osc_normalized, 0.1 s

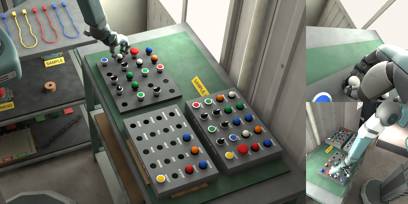R 619 167 62, 0 0 -100, 97 26 0, 22, tips 15 28 124, 21 65 126, 4 65 126. Camera -113 -1072 1276, 41 56 -72, 82 -58 2

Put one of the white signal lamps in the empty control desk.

[-0.001, 0.000, 0.052, 0.000, 0.000, 0.000, 0.85, 0.000, 0.000, 0.000, -0.003, -0.006, -0.001, 0.000, 0.000, 0.000]
